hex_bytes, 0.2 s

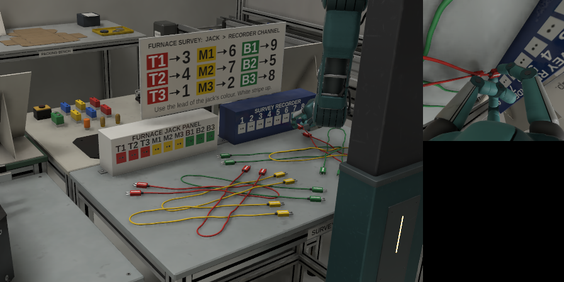R 327 679 1770, -36 72 60, -38 -69 61, 25, tips 0 30 107, 15 8 150, -14 8 150. Base. Camera 730, 1 39 92, 100 -3 0

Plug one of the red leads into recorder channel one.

7FC831793800800800EE1800800800800800800800800800800800800
